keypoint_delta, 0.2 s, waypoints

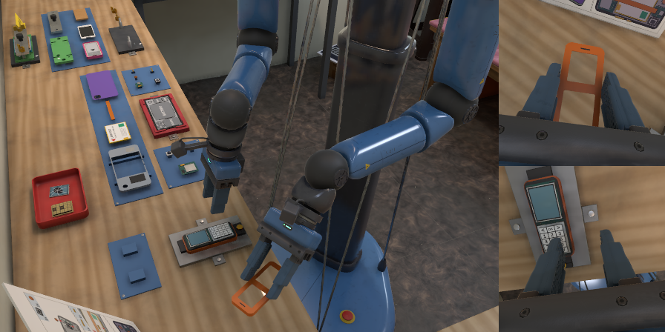R -70 718 717, -17 98 -8, -38 0 92, 41. L 26 689 487, -50 65 -57, -75 0 66, 47. Base. Camera 796, 0 66 76, 100 -1 0

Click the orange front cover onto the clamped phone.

R503497544468491488468490488 L481508539496500515472500518 B500500500
